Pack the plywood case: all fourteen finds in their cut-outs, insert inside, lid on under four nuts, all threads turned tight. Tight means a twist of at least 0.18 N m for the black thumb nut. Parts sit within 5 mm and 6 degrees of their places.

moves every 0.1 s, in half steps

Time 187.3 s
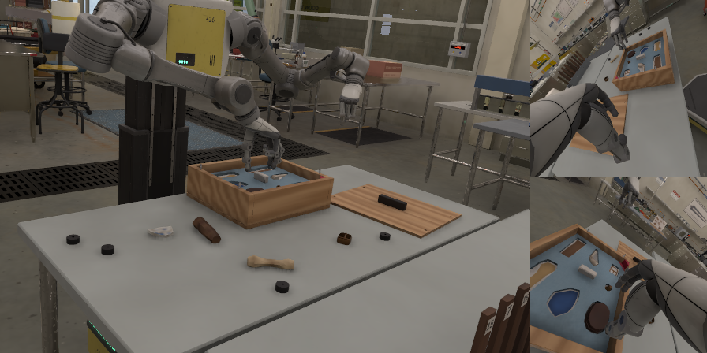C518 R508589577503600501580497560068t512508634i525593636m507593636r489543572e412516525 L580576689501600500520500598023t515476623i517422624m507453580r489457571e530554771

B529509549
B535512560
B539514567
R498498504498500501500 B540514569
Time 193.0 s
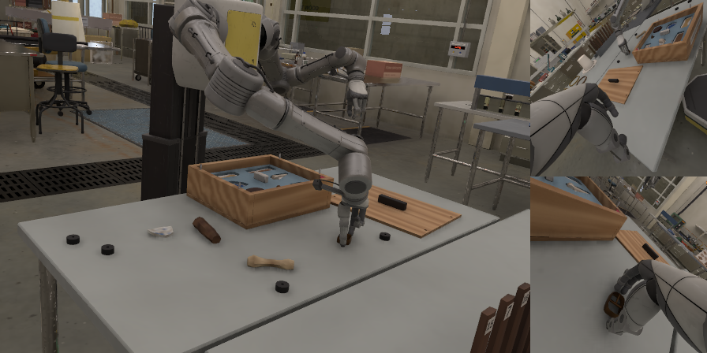C518 R568625548501600502535498594055t513515634i526586636m507587635r489543572e487530517 L595576731500600500485500599023t515476623i517422624m507453580r489457571e520554789

Ri500495500m500495500
Rt501505500i500495500m500495500
Rt501504500i500495500m500495500
Rt501504500i500494500m500495500
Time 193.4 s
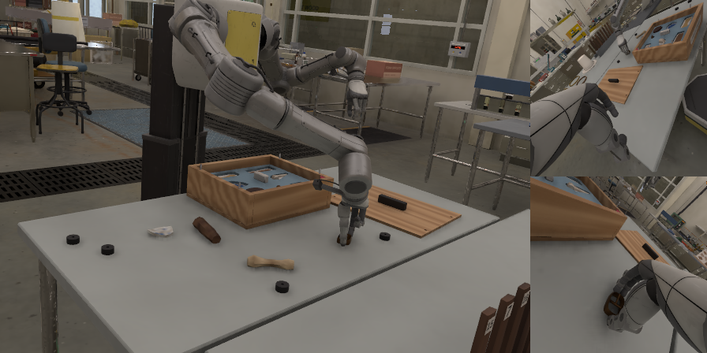C518 R568625548501600502535498594043t513520634i526579636m507580635r489543572e487530517 L595576731500600500485500599023t515476623i517422624m507453580r489457571e520554789

Rt500501500i500499500m500495500
Ri500499500m500499500
Rt500507499i500496499m500498499r500500499
Rt501514497i499493498m500496498r500500497
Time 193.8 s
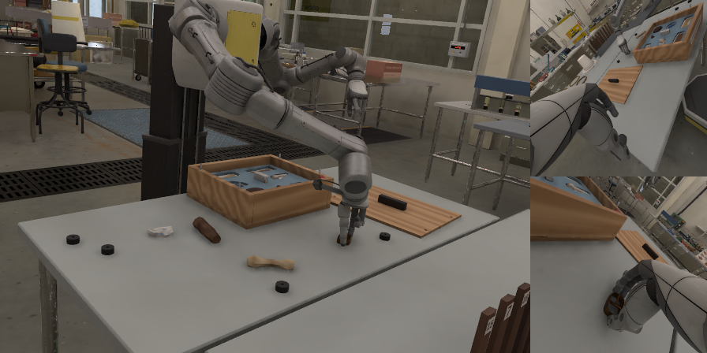C518 R568625548501600502535498594041t514520634i526577636m507578635r489543571e487530517 L595576731500600500485500599023t515476623i517422624m507453580r489457571e520554789

Rt501518497i499491498m500493498
Rt501516497r500500497
Rt501516497m500492498r500500497
Rt501516497r500500497
Rt501516497r500500497
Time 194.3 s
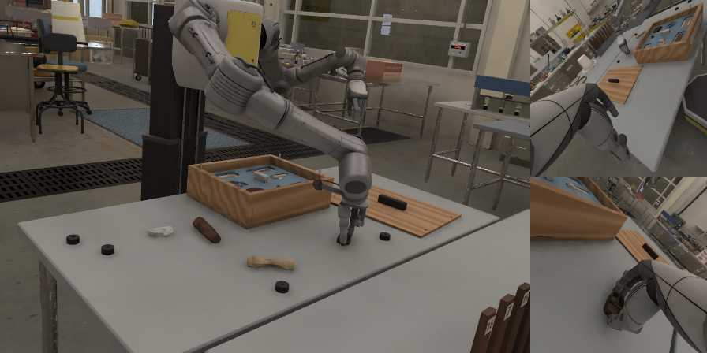C518 R568625548501600502535498594040t514521634i526577635m507577635r489543566e487530517 L595576731500600500485500599023t515476623i517422624m507453580r489457571e520554789

Rt501516497m499493498r500501497
Rt501516497r500501497
R498494501t501516497r500501497
R498484501t501516497
